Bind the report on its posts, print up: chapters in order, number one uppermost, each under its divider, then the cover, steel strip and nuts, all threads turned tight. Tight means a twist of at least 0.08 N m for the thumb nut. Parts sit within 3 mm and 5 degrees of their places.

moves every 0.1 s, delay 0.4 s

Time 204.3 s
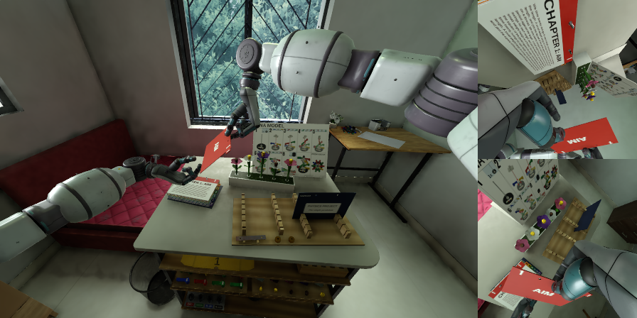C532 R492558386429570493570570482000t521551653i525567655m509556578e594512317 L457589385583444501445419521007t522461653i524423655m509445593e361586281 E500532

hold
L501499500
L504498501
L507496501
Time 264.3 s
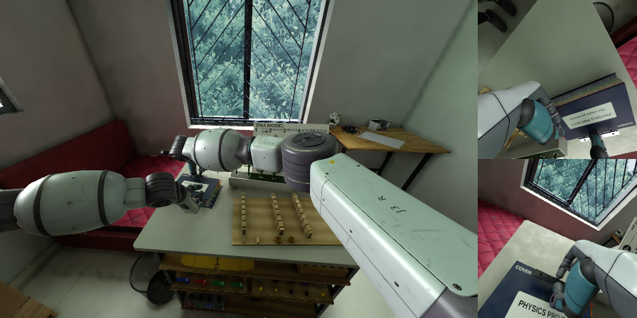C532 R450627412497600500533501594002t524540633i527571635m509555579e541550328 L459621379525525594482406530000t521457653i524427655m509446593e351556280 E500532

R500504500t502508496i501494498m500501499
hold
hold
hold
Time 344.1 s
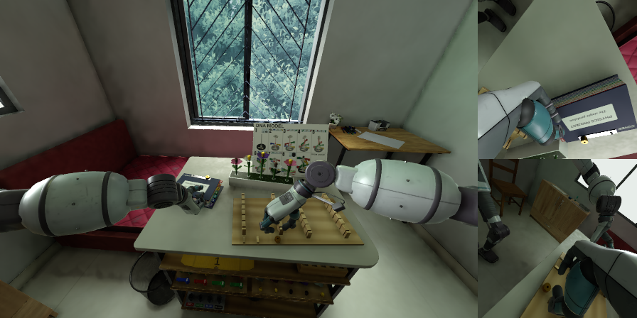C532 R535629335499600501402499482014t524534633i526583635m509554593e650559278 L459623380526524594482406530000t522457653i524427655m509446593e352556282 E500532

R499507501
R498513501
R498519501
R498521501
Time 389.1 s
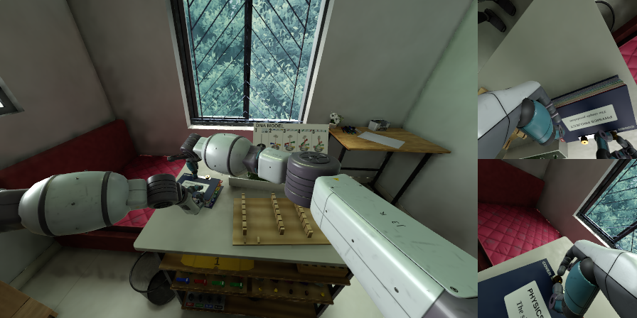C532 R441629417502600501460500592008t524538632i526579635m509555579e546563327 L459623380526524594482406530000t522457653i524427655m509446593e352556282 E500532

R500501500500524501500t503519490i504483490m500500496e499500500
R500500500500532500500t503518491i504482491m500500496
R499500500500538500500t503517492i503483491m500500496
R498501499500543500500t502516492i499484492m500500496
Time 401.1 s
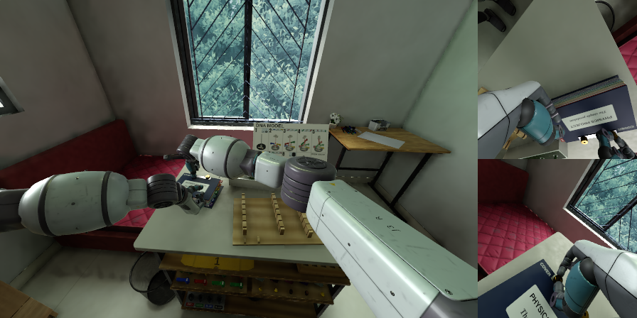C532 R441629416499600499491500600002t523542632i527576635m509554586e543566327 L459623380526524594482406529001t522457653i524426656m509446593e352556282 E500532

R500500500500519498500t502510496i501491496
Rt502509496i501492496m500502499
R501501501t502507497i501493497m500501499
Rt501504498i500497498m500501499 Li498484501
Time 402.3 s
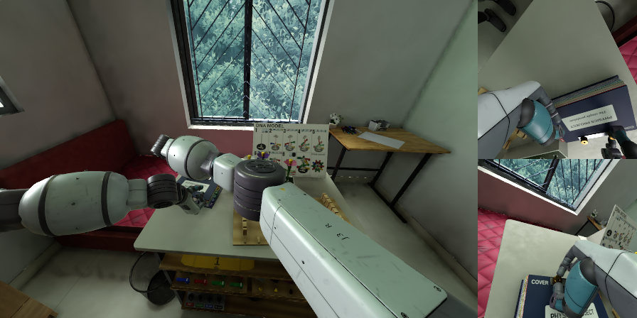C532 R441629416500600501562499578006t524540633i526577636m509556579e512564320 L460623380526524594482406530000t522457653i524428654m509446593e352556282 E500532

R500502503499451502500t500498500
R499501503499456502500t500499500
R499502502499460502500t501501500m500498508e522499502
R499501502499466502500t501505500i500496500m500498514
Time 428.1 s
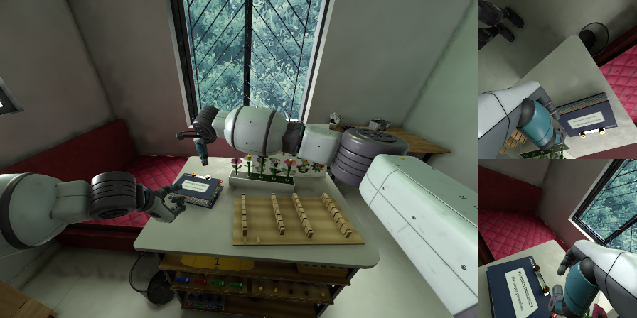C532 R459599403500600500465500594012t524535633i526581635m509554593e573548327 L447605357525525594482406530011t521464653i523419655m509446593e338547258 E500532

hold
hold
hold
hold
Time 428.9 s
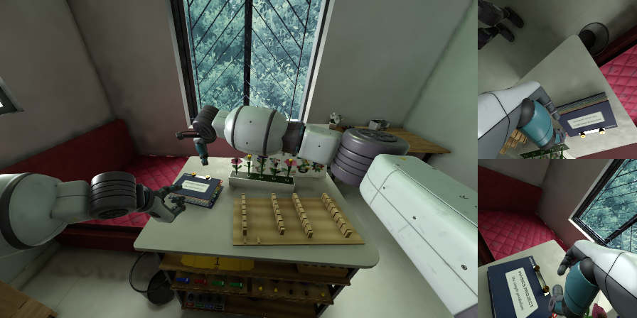C532 R459599403500600500465500594012t524535633i526581635m509554593e573548327 L447605357525524594482406530011t521464653i523419655m509446593e338547258 E500532

done
